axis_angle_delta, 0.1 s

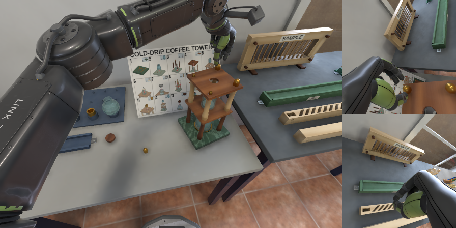R 522 -482 1093, -1 0 -100, 94 -35 -1, 0, tips 15 41 123, 18 52 125, 7 44 68, -10 41 61, -22 40 55. L 592 -155 1029, 3 -2 -100, -79 61 -4, 27, tips 15 -26 124, 23 -68 125, 6 -68 126, -10 -40 66, -22 -40 59. Base. Camera 101 -2 1304, 66 2 -75, 2 -100 0

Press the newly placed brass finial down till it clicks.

right position: 0.0 0.0 0.0; thumb: 0.1 0.3 -0.1; index: 0.0 -0.2 -0.1; middle: 0.0 0.0 0.0; ring: 0.0 0.0 0.0; little: 0.0 0.0 0.0
left position: 0.0 0.1 -0.6; gripper: 2.7; thumb: 0.1 0.0 0.0; index: 0.0 0.0 0.0; middle: 0.0 0.0 0.0; ring: 0.0 0.0 -0.1; little: 0.1 0.1 0.1
base: 0.0 0.0 0.0
